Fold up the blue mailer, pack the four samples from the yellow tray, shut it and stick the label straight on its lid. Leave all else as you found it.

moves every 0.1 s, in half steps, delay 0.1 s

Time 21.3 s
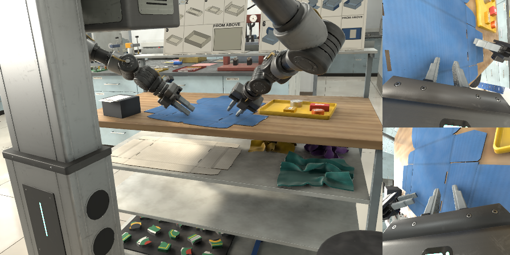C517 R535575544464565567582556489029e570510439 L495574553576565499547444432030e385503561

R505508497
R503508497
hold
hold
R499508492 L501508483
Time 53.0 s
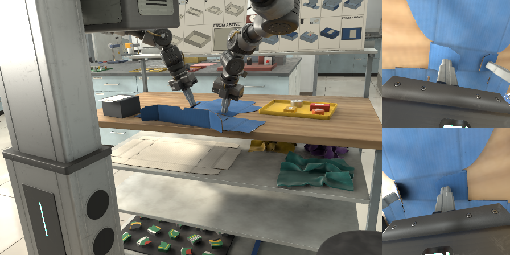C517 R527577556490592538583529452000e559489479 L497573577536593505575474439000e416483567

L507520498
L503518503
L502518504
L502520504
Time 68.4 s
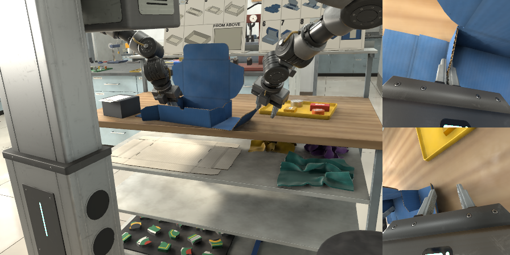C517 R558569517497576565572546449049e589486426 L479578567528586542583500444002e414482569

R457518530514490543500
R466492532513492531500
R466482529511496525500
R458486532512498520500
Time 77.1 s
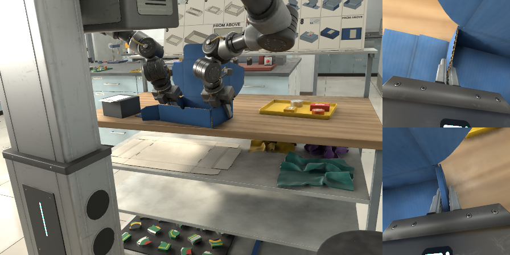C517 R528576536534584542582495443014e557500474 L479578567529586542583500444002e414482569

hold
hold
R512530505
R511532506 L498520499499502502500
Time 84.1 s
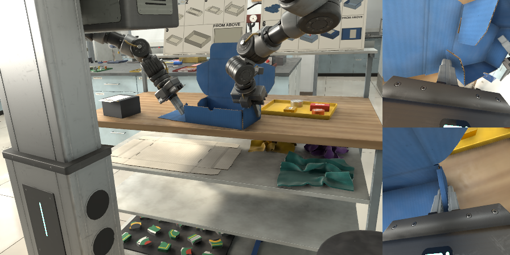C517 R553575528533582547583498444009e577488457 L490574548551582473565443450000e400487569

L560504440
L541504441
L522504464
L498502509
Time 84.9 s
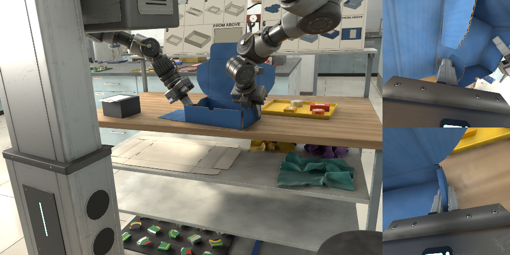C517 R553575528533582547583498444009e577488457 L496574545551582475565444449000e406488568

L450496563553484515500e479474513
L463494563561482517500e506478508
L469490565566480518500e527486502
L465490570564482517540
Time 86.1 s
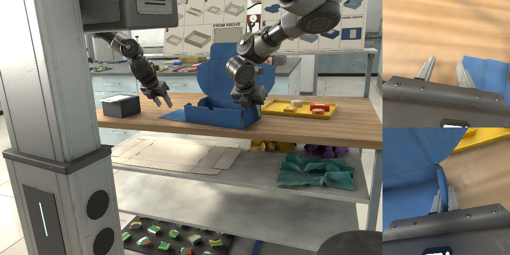C517 R553575528533582546583498444009e577488457 L467574586533581549583500444050e394479573

hold
hold
hold
L506518502500500503500
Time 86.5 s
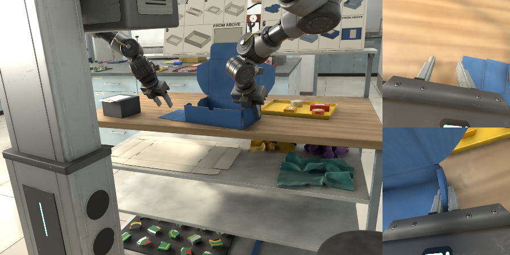C517 R553575528533582546583498444009e577488457 L467574586533581549583500444050e394479573

L509530502503500505500
L509532502
L509518502
L507510498
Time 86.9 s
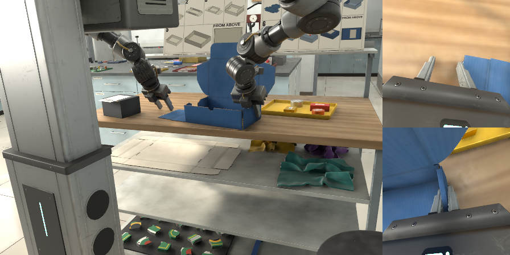C517 R553575528533582546583498444009e577488457 L468578586531581550583502444050e397481572

L513508497
L516508493
L520508491
L519508493
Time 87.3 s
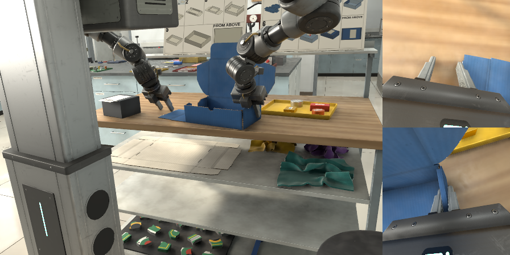C517 R553575528533582546583498444009e577488457 L468578586531581550583503444049e398482571

L517506496
L515504494
L515500494
L517490496
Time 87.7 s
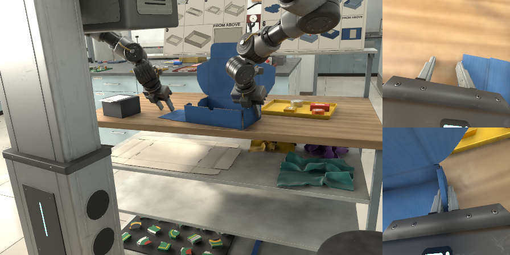C517 R553575528533582546583498444009e577488457 L469578586530581551583503445048e398482571

L517478496
L519468493495502493500
L523470488489502485500
L527476483475502471500
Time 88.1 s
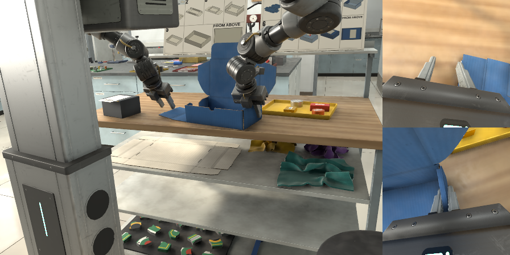C517 R554575527533582546583498444009e577488457 L470574585531581550583503444048e398480572

L535480480462502461500
L543492473451504452500
L551502470444508448500
L554514467446510450500e466536485
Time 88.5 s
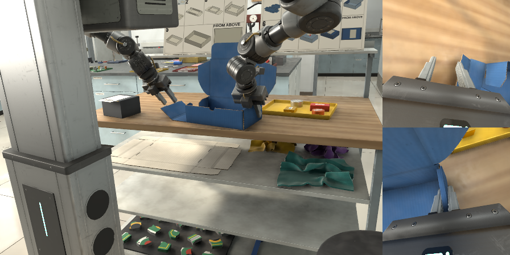C517 R554575527533582546583498444009e577488457 L474570583550580533580472447047e386479573

L555520465455512457500
L547518472465510471500
L543498479474508478500
L541482479483504480500
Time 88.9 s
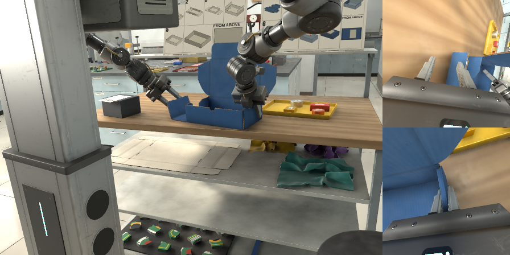C517 R554575527533582546583498444009e577488457 L482571577573568505563435458050e382486570

L547486471485502480500
R503520503 L552500468487500484500
L554508467490500487500
L551500470497498495500
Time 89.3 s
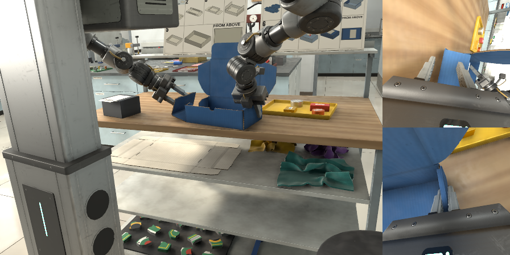C517 R554575527533582546583498444009e577488457 L491568571582558496553423465050e384491568

R504520501 L550486471506498502500
L544474475518494515500
L539474478531488526500
L542474475542486537500e581460515
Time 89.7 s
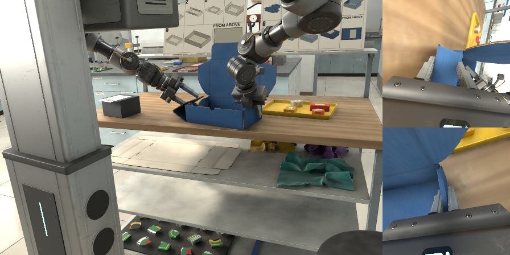C517 R554575527533582546583498444009e577488457 L500566565580560503556427462051e392490568

L540482474551486545500e613458508
L542492475548492548500
L536504478543496549495
L523508491534498544500
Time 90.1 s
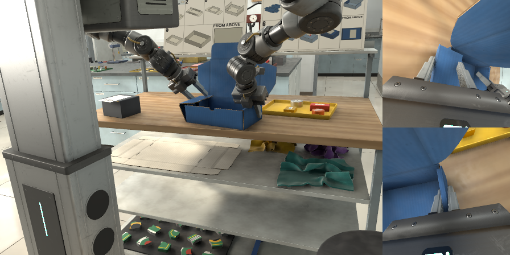C517 R554575527533582546583498444009e577488457 L506562560562574527574456450051e409485569

L507508501528500539488
L498508509522500534500
L494508511518500528496
L495520509515498520500
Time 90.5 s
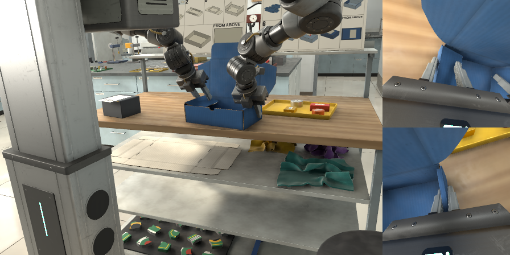C517 R554575527533583546583498444009e577488457 L509563559542580542582487444039e429483562

L499530507511500515495
L501538506508500512500
L499534507507500511500
L498524506
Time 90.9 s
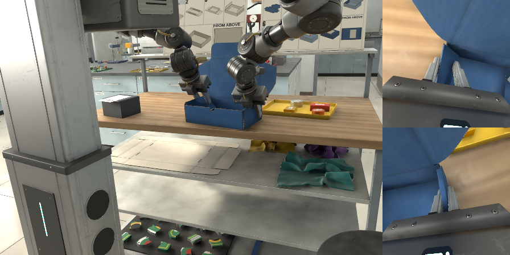C517 R554575527533583546583498444009e577488457 L508567559534580549583500444032e436485558

hold
hold
hold
L501510506501500506490
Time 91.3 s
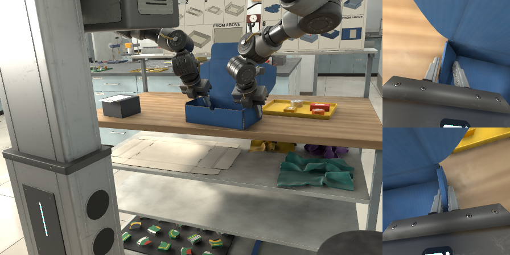C517 R554575527533583546583498444009e577488457 L508569559532580550583503444032e437487556

L501516508502502507482
L497520510
L491522514502502504481
L495524512500500503500
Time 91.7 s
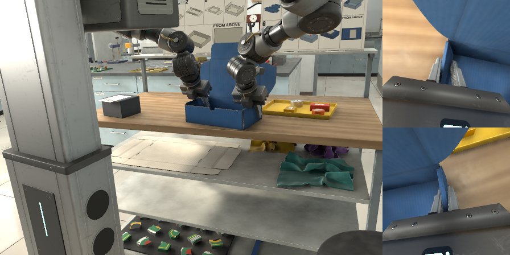C517 R554575527533583546583498444009e577488457 L508571560531581551582505443021e438487556

L498524509500500503491
L502522507502498504493
L503520505502500504493
L505518504502500504495
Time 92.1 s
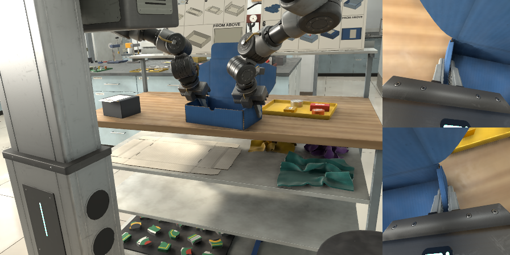C517 R554575527533583546583498444009e577488457 L507572560531580551582505443010e437487556

L505518504501498506495
L505520504501498506495
L505524504
hold
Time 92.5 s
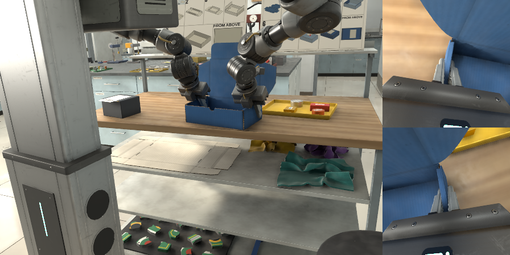C517 R554575527533583545583498444009e577488457 L507572560532580550582504442009e436487557

hold
R503518503 L503520505501498506508
L501518506
L499524507
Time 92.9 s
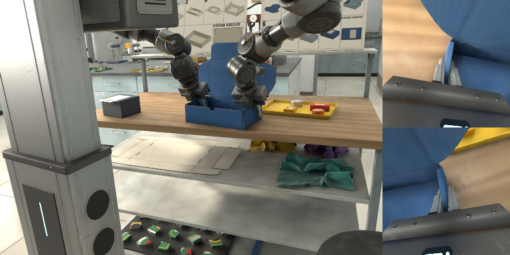C517 R554575527533583545583498444009e577488457 L507573560532581550582504442010e436487557

L499528507
L498534509
L498538509
L500536510
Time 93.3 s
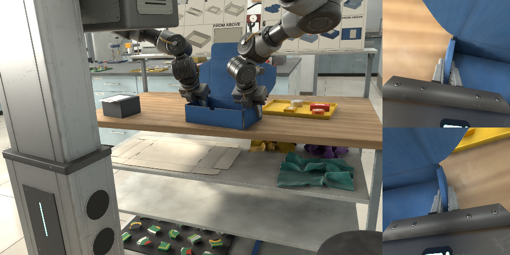C517 R554575527533583545583498444009e577488457 L507574560530582549582504443011e437488556

L500532510507500501505
hold
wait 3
L498534512510500498514
L498538512
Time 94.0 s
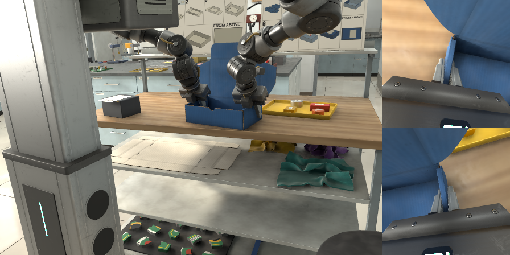C517 R554575527533583545583498444009e577488457 L506575560529583548582504443010e437488556

hold
hold
L498536512511502499505
L500534513
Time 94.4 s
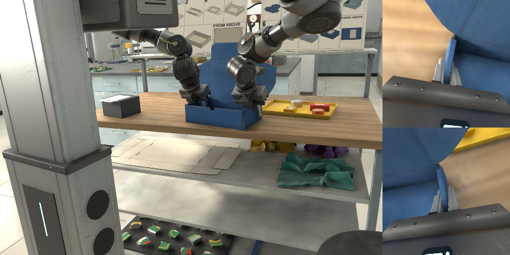C517 R554575527533583545583498444009e577488457 L506575560529583547582504443011e437488556

R505510504505500494500 L505518509509500492496
R505502504507502495500 L509502508507500488492
L509498508
R502502507507502495500 L504498508510500491500
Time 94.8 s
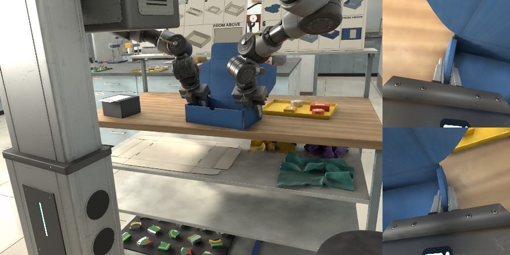C517 R554575527533583545583498444009e577489457 L507575560529584545582502443010e436488556

R484502510 L484500510
R465504517504500498500e477510528 L464502515509498495497
R440508525501498498500 L437504520508496496500
R419508532501496498500 L416506526508496496500e436496533
